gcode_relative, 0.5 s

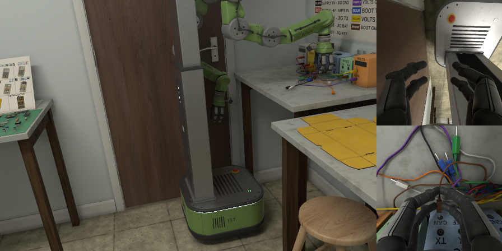R 553 -164 897, 0 0 -100, -1 100 0, 0, tips 19 -3 146, 18 5 147, -18 10 146, -18 -11 146. L 56 192 600, -25 0 -97, 0 -100 0, 50, tips 18 33 146, 18 -33 146, -18 -33 146, -18 33 146. Base. Camera -407 -1714 1305, 14 93 -35, 98 -19 -10

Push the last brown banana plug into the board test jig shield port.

T1 G91 G1 X9.7 Y0.3 Z-9.5 A0.1 B0.1 C1.4 S0.0
T2 G91 G1 X0.0 Y0.0 Z0.0 A0.0 B0.0 C0.0 S50.4
